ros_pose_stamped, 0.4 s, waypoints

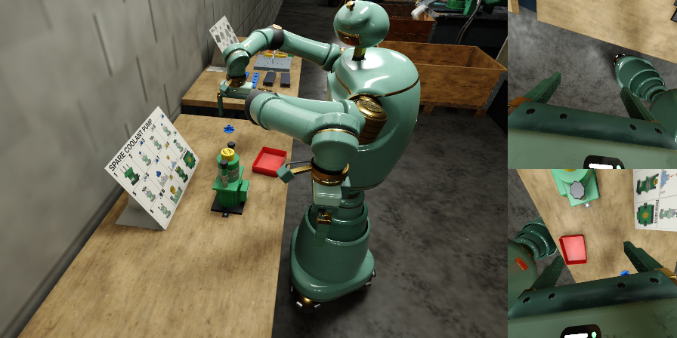R 476 42 303, 0 0 -100, 100 -8 0, 110. L 206 580 360, 0 0 -100, 0 -100 0, 110. Base. Camera 297 1041 853, 9 -78 -63, -99 -12 2
right_pose: {position: {x: 0.4755, y: 0.0423, z: 0.3030}, orientation: {x: 0.734, y: 0.679, z: 0.001, w: 0.002}}
right_gripper: {position: 0.1100}
left_pose: {position: {x: 0.2061, y: 0.5799, z: 0.3595}, orientation: {x: 1.000, y: 0.000, z: -0.001, w: 0.001}}
left_gripper: {position: 0.1100}
base: {forward: 0.0000, left: 0.0000, turn_left: 0.000}

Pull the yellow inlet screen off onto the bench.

right_pose: {position: {x: 0.4749, y: 0.0417, z: 0.3036}, orientation: {x: 0.734, y: 0.679, z: 0.001, w: 0.002}}
left_pose: {position: {x: 0.2049, y: 0.5802, z: 0.3600}, orientation: {x: 1.000, y: 0.000, z: -0.001, w: 0.000}}
base: {forward: 0.0109, left: 0.0847, turn_left: 0.014}
